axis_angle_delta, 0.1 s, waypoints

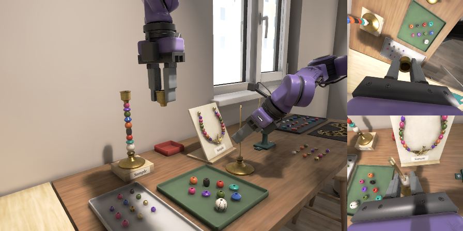R 491 -1 109, 71 5 -71, 7 -100 0, 27. L 550 263 267, 0 0 -100, -99 -12 0, 30. Base. Camera 192 621 332, 66 -72 -22, -74 -67 -5

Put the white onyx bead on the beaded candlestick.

right position: 0.0 -0.1 -4.0; rotation: -0.55 0.27 0.79 0.4; gripper: 2.3
left position: 0.0 0.0 0.1; rotation: 0.02 -0.34 -0.94 0.2; gripper: 0.0
base: 0.0 0.0 0.0
